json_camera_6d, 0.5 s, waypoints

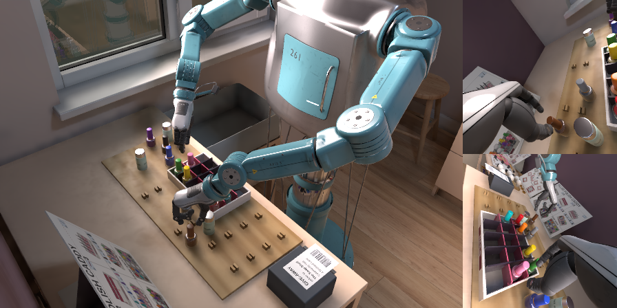R -142 -27 1289, -3 79 61, -22 59 -78, 16, tips 15 25 124, 15 69 126, 6 44 70. L -105 168 1066, -6 76 65, 100 6 3, 17, tips 15 -24 125, 15 -69 126, 6 -43 74. Base. Camera 922, 1 -76 -64
{"right": {"position": [-0.142, -0.027, 1.289], "rotation": [0.975, 0.157, -0.159, -0.221, 0.588, -0.778], "gripper": 0.016, "thumb": [0.015, 0.025, 0.124], "index": [0.015, 0.069, 0.126], "middle": [0.006, 0.044, 0.070]}, "left": {"position": [-0.105, 0.168, 1.066], "rotation": [0.016, -0.647, 0.763, 0.998, 0.057, 0.027], "gripper": 0.017, "thumb": [0.015, -0.024, 0.125], "index": [0.015, -0.069, 0.126], "middle": [0.006, -0.043, 0.074]}, "base": [0.000, 0.000, 0.000]}

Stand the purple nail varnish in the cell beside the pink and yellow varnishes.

{"right": {"position": [-0.271, -0.103, 1.381], "rotation": [0.886, 0.309, -0.345, -0.461, 0.528, -0.713], "gripper": 0.016, "thumb": [0.015, 0.025, 0.125], "index": [0.015, 0.069, 0.126], "middle": [0.006, 0.044, 0.075]}, "left": {"position": [-0.105, 0.168, 1.066], "rotation": [0.016, -0.646, 0.763, 0.998, 0.057, 0.027], "gripper": 0.017, "thumb": [0.015, -0.024, 0.125], "index": [0.015, -0.069, 0.126], "middle": [0.006, -0.043, 0.074]}, "base": [0.000, 0.000, 0.000]}
